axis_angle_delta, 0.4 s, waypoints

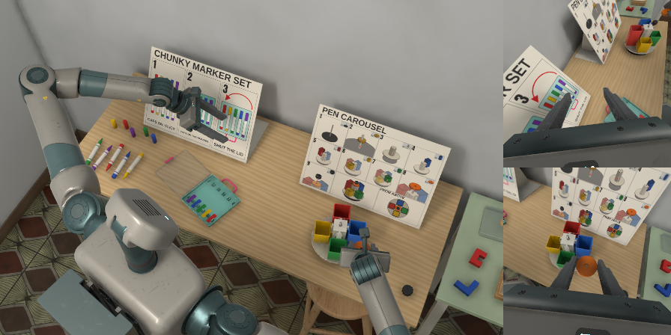R 559 -295 161, 54 33 -78, 53 -85 1, 50. L 597 280 213, 45 -46 -76, -72 -70 0, 80. Base. Camera -187 -591 1775, 39 38 -84, 65 -76 -4

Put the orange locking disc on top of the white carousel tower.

right position: 0.7 5.7 2.1; rotation: 0.00 0.02 1.00 16.8; gripper: 4.1
left position: 0.0 0.0 0.0
base: 0.0 0.0 0.0
